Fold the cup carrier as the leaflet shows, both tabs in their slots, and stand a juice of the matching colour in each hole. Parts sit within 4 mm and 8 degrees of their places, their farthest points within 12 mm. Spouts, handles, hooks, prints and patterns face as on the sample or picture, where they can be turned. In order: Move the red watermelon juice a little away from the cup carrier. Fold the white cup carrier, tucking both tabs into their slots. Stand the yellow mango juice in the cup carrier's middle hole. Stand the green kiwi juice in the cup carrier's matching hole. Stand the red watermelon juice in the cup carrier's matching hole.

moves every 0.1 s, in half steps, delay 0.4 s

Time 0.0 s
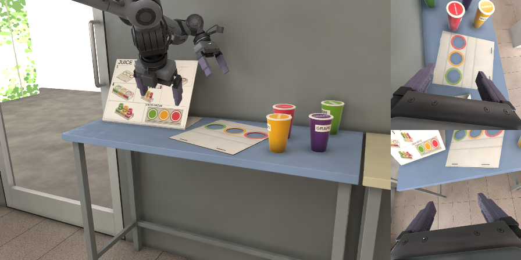C517 R477549496503579562592522467094e410468429 L524548599540583461434497425094e452486558

hold
R501502498
R500508491495506502500
R499518477489514503500e490496488
R499530459484522505500e486492479
R498538443478532504500e482492475
R496544430473542504500e473490470
R489546417470552505500e468486465
R484546406471560503500e466484462
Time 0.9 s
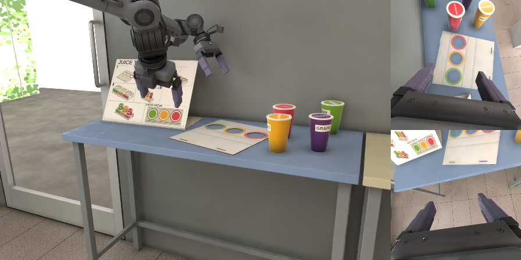C517 R477552492506582557589521460094e409467427 L524548599540583461434497425094e452486558

R477540398473568499500e459482458
R464534393475574496500e454480458
R453526392480578492500e452476459
R443516393483582489500e449474460
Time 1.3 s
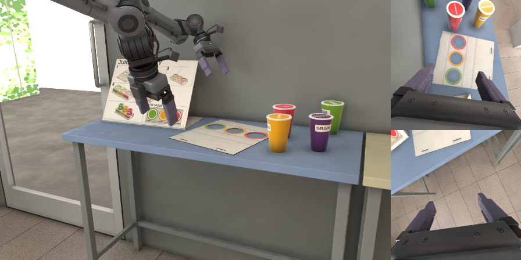C517 R476560478517591538572515433094e404466422 L524548599540583461434497425094e451486558

R432506397487584486500e450474462
R424500404490582481500e448472466
R418494412492580480500e450474471
R415488421495574479500e454474476
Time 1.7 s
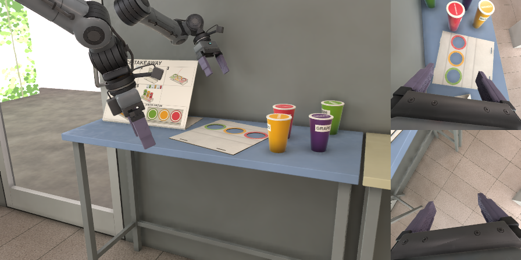C517 R468568455531595506525498403094e394461413 L524548599540583461434497425094e452486558

R418484432495566479500e459476479
R424484442496558482500e464480483
R436486455497548485500e470484489
R449488469498536487500e477488492
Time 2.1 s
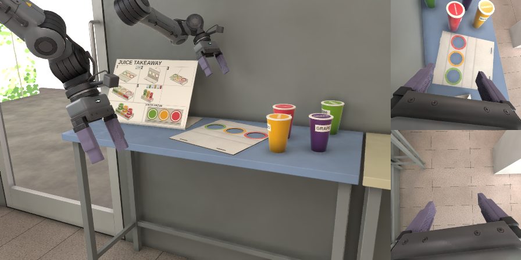C517 R449568431537589473455492411094e380453404 L524548599540583461434497425094e452486558

R465492481499524493500e485492494
R484496492499512497500e495496497
R497498496
R500500500500500500500
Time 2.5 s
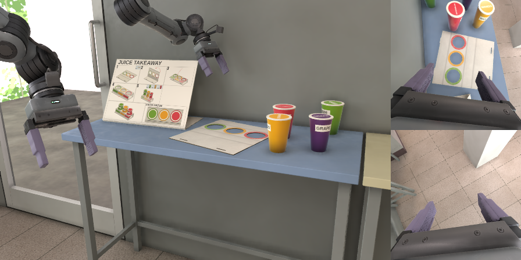C517 R435564420534583457425497434094e374450401 L524548599540583461434497425094e452486558

hold
hold
hold
L504498500
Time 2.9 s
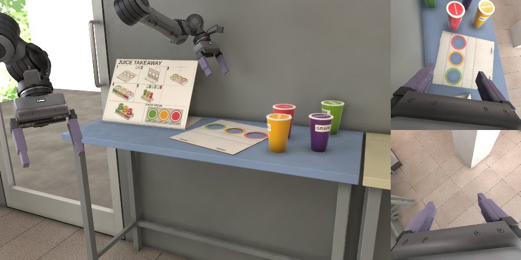C517 R430563418532582453417500444094e372449401 L524548599540583461434497425094e452486558

L509496500501502498500
L515494501504504497500
L521494500505504496500
L524492497505504494500
L531490493505506494500
L535488489508508493500
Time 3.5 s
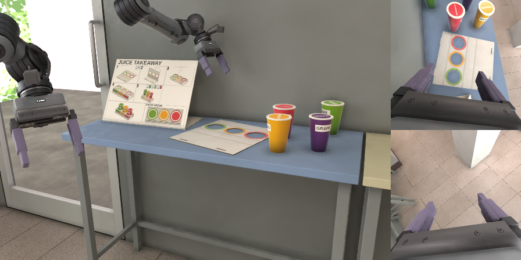C517 R430563418532582453418500443094e372449401 L525547599540583462433498426094e451487559

L536488483509510491500
L535490476506512492500e484516526
L536492465506514492500e484516530
L534496457508516493500e479516527
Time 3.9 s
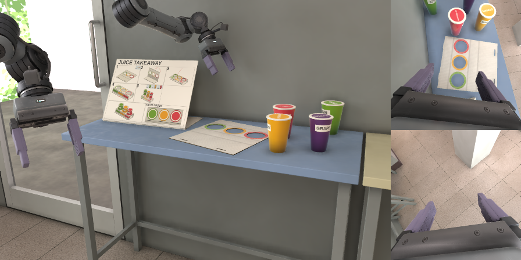C517 R430563417532582453418500443094e372449401 L530546598542583463430503428094e450488561

L527502444506518492500e476516528
L517510432505520494500e473516529
L510518421505522494500e471514530
L499524411503522495500e468514531
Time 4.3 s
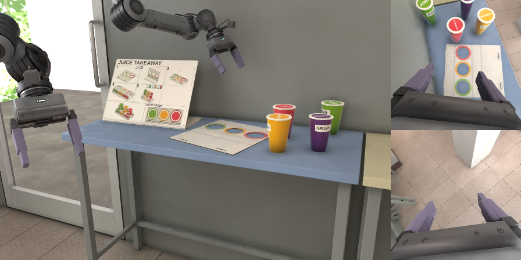C517 R430563418532582453418500443094e372449401 L538544593543583464425512435094e446492566

L485532404503524495500e465514532
L472540399503526495500e464514533
L456546394500526496500e464512535
L441550392496528495500e463508537
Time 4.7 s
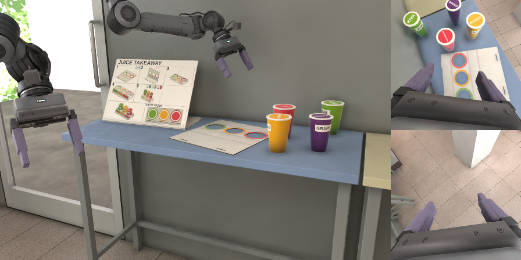C517 R430563418532582453418500443094e372449401 L543546578542583462416518448094e440495573

L423556389493528496500e460506538
L405558392492528498500e457506539
L387560398491528500500e457506539
L369560404490528502500e457502539
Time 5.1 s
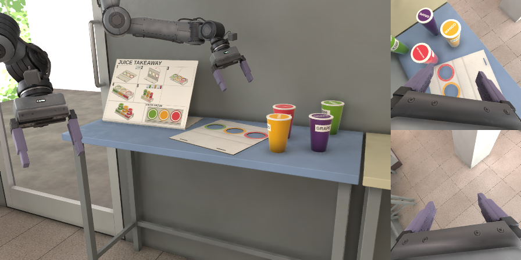C517 R430563418532582453418500443094e372449401 L537554556536582456409522466094e432498580

L356560413489528503500e457500539
L344556423487526507500e458498537
L336552434486524509500e459496535
L332544446485522510500e462494534
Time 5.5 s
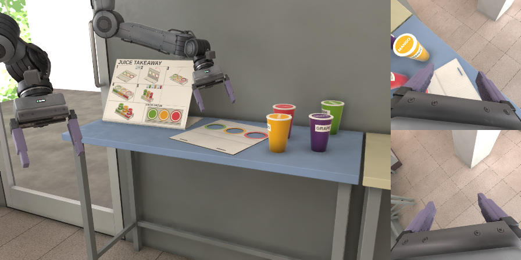C517 R430563418532582453418500443094e372449401 L516567532527579445404522485094e423499589

L331536456487520511500e464492533
L336528468489520512500e466492530
L345520477489518512500e471492525
L357514484489514512500e474492525
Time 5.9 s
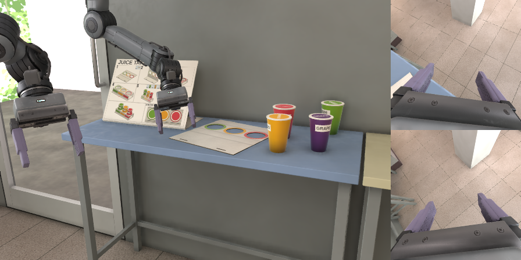C517 R430563418532582453418500443094e372449401 L477581513509574433401516505094e411499599

L371508491492512511500e477492522
L389504496492510511500e480492517
L406502498493508510500e484494514
L428500500495508506500e489496512
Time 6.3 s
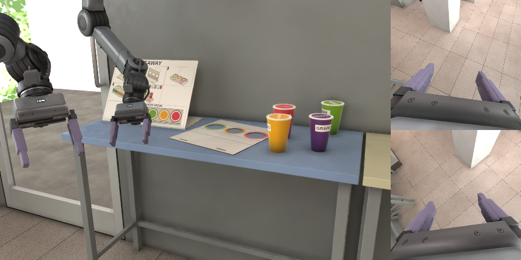C517 R430563418532582453418500443094e372449401 L441587507493568427402508517094e404497605

L449498503497506505500e492496507
L472498501498502504500e495498504
hold
L498500499
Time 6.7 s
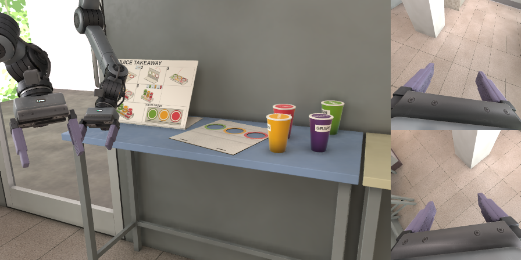C517 R430563418532582453418500443094e372449401 L419588506483563424403502523094e401495608

hold
hold
hold
B502500504
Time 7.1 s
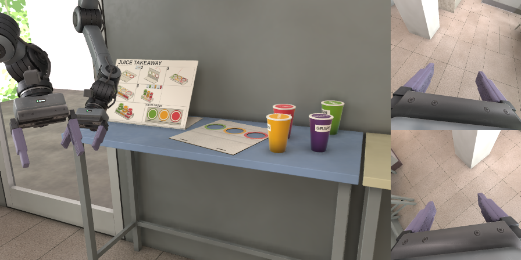C517 R430563418532582453418500443094e372449401 L412588506480562424403500526094e399495609

B504501511
B508501519
B512502527
B515502535
B517503542
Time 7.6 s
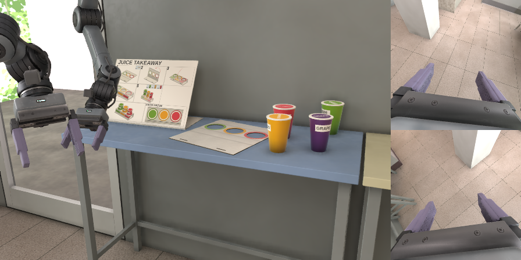C517 R430563418532582453418500443094e373449400 L412588506480562424403500525094e399495609

B520503549
B523504556
B526505562
B528505566
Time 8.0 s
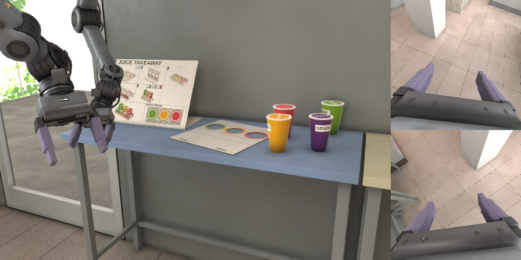C517 R445563420536582456423500437094e389449399 L419588507486562423402500517094e398495609

B529505570
B530506574
B532506578
B533507580
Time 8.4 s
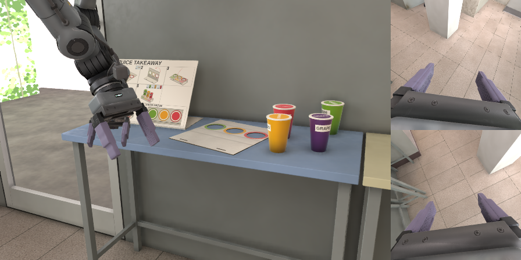C517 R474563430543582462434500424094e422449399 L434588511500562421400500500094e396495608

L502500501 B533507580
B533507580
B533506580
B533506579
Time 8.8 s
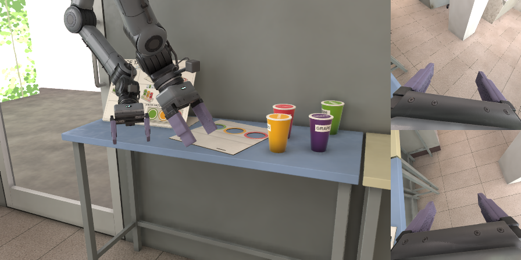C517 R514563454551582475456500410094e477449413 L454588522520562424403500475094e393495605

B532506577
B530506573
B529506569
B527505565
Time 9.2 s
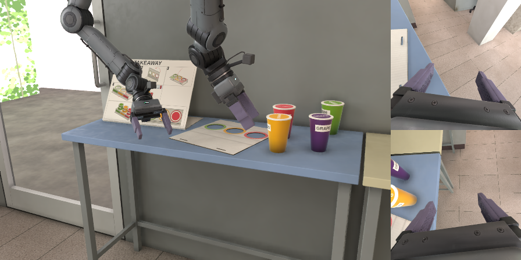C517 R542563481556582487477500403094e510449430 L469588535536562430411500454094e391495603

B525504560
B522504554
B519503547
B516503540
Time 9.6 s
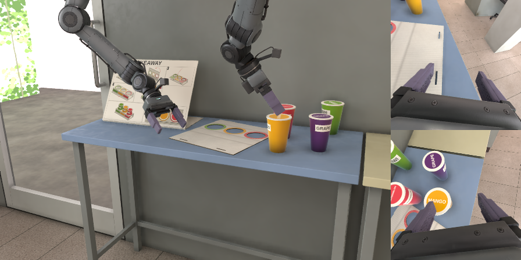C517 R564563516557582500499500400094e545449459 L481588552551562440424500435094e390495601

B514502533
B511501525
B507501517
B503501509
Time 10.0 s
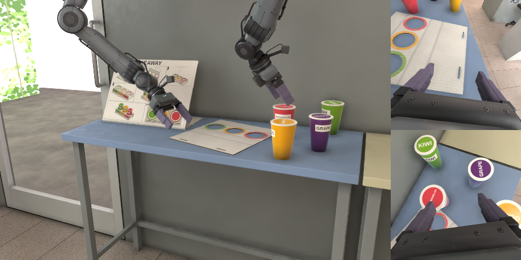C517 R576563548556582510518500402094e569449490 L488588567561562451437500422094e389495598

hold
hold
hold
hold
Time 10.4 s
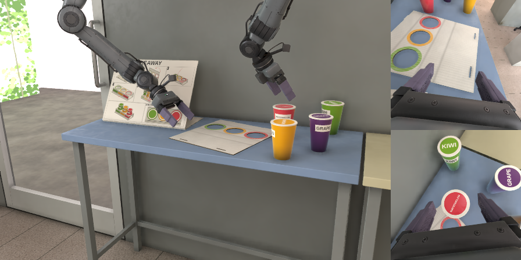C517 R579563560556582514525500403094e575449500 L490588573565562455443500418094e389495597

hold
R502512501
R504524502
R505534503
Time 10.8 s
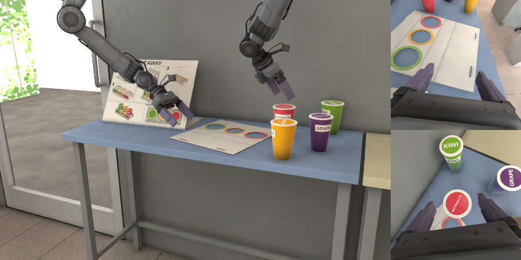C517 R579563560555582514525500403094e575449500 L489588573565562455443500418094e389495597

R510540503
R514544503
R513542505
R512534504
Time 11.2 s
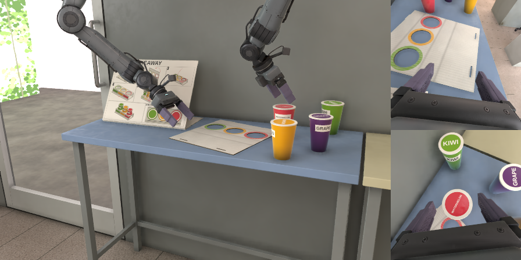C517 R580568560555582514525500403094e574452502 L489588573565562455443500418094e389495597

R508526502
R504514500
hold
hold
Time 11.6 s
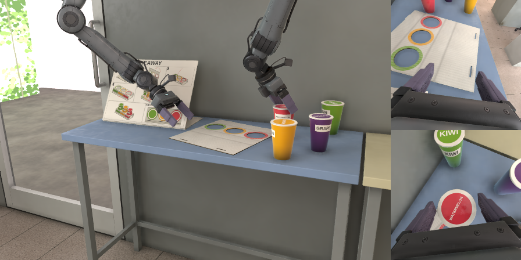C517 R582576561555582514525500403094e573456506 L489588573565562455443500418094e389495597

R500500500
R500500500500500500496
hold
hold
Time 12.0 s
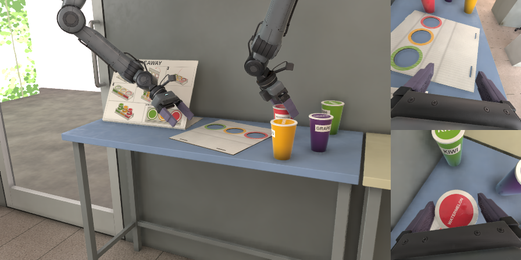C517 R583579561555582514525500403094e572458507 L489588573565562455443500418094e389495597

hold
R500500500500500500496
hold
R500500500500500500496
hold
R500500500500500500496
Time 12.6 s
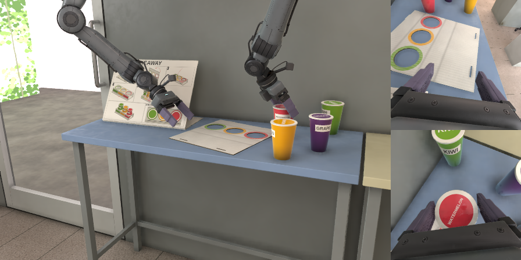C517 R583579561555582514525500403086e572458507 L489588573565562455443500418094e389495597

hold
R500498500500500500496
R500488500
R503476499
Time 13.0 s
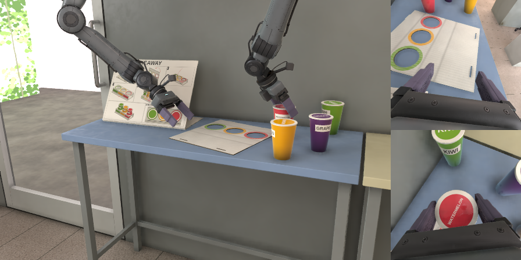C517 R583579561555582514525500403081e572458507 L489588573565562455443500418094e389495597

R515472492
R526476484
R530498482
R524520485
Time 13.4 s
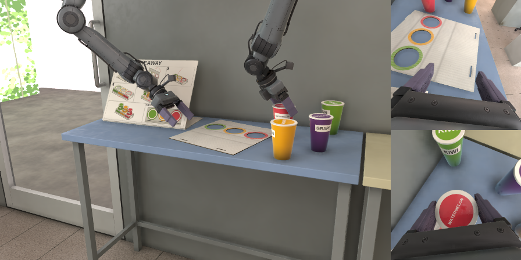C517 R583576561555582514525500403081e573456506 L489588573565562455443500418094e389495597

R511526492
R504518497
R500508500
hold
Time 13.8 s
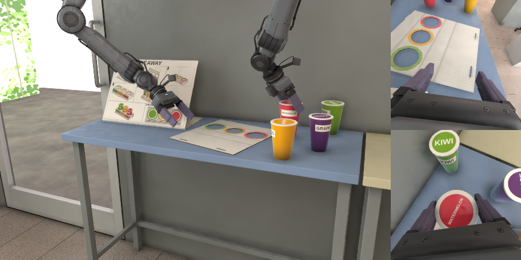C517 R588575558555582514525500403081e573454503 L490588573565562455443500418094e389495597

hold
R500502500500500500513
hold
hold
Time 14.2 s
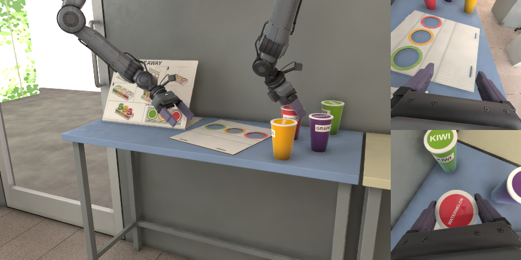C517 R589579557555582514525500403081e573456505 L489588573565562455443500418094e389495597

hold
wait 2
R500496500
R496484498
R494466499
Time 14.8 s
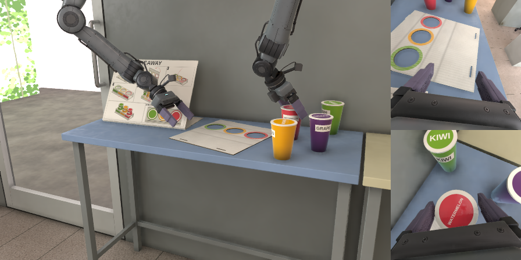C517 R589579557555582514525500403094e572456505 L489588573565562455443500418094e389495597

R488442498497504505500
R478428502496510512500e512456464
R465442515497516519500e507476483
R450466530495520527500
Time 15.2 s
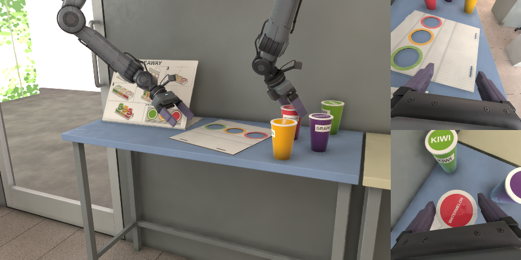C517 R589576557556582514525500403094e573455504 L489588573565562455443500418094e389495597

R443486540496524529500
R441498544498526530500
R439506543498524530500
R439508543498524530500
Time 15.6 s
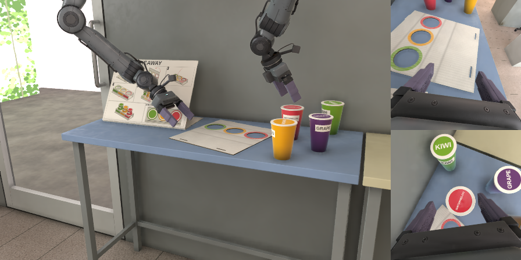C517 R582564559547588508516500401094e575448498 L490588573565562455443500418094e389495597

R438510544499524531500
R440514545502524530500
R443518545505524530500e491520538
R443522545505524530500
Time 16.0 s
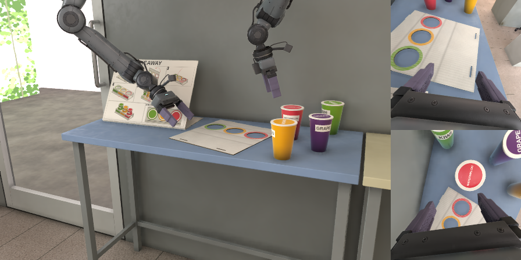C517 R570563568527596500498500400094e573454506 L489588573565562455443500418094e389495597

R445524545507522529500
R445528545507522529500
R445530544510524528500
R446530546512524529500
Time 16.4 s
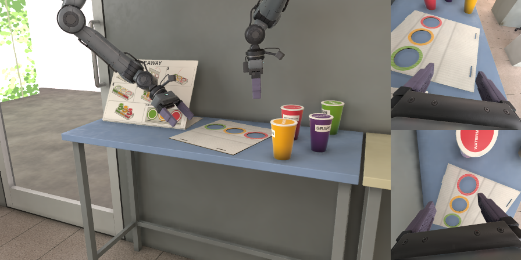C517 R555567580501600500477500403094e571461517 L489588573565562455443500418094e389495597

R449532546513522527500
R450532544514522525500
R450532544514524525500
R450534544516524526500
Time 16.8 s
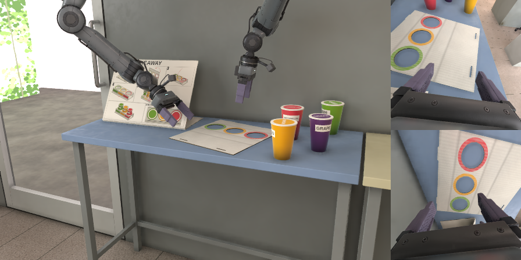C517 R544573589482598507462500407094e567466520 L489588573565562455443500418094e389495597

R454530544517522523500
R459528539517520520500
R471520530512516515500
R482512518509510509500
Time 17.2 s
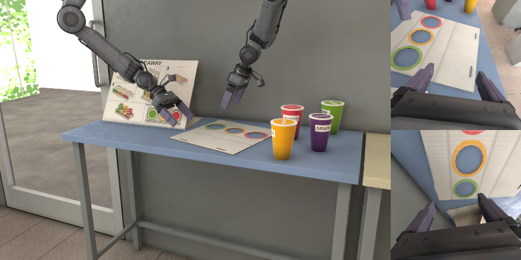C517 R533580599465591522446499416094e561474522 L489588573565562455443500418094e389495597

R491504509
hold
R500500500500500500500
hold
